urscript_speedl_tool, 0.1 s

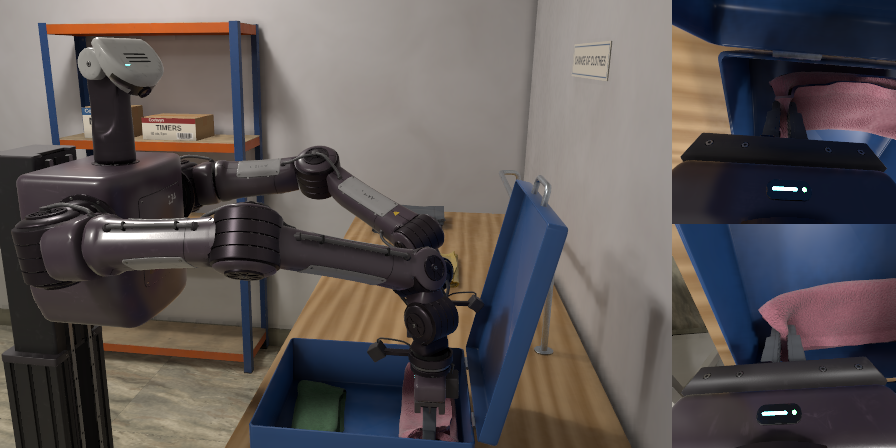R 154 601 899, 3 100 2, 15 -3 99, 9. L 185 600 1104, 2 100 -3, -15 -3 -99, 9. Base. Camera 674, 0 26 97, 100 0 0

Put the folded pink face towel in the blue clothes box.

speedl(in_tool([0.001, 0.001, 0.049, 0.05, 0.00, 0.08]), a=5) # right
rq_move(245) # right
speedl(in_tool([0.006, 0.004, 0.046, 0.00, 0.00, 0.00]), a=5) # left
rq_move(243) # left
set_base([0.000, 0.000, 0.00])
